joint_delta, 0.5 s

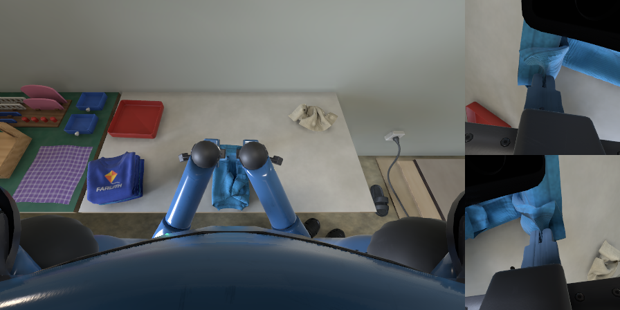R joints -33 -3 129 -17 -100 -62, 441 -58 140, 49 -2 -87, 87 -3 50, 2. L joints -29 -4 129 -13 -98 -68, 446 70 137, 50 -2 -87, -87 3 -50, 2. Torso joints 658. Base. Camera 94 0 785, 47 0 -88, 1 -100 0

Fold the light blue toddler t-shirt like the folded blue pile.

R458446541475524529502 L458442541468526540502 B500500500
